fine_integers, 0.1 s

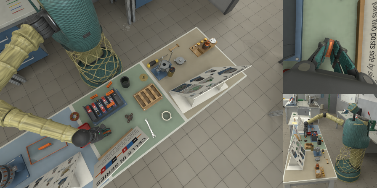R 835 -308 27, 8 33 -94, 97 -25 0, 15. Base. Camera 1000 -151 960, -23 20 -95, 64 77 1
83450,-30800,2661,-22992,-17713,-3996,1515,0,0,0

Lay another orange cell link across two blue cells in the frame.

83476,-30724,4700,-23002,-17721,-4008,25,-2,0,-2
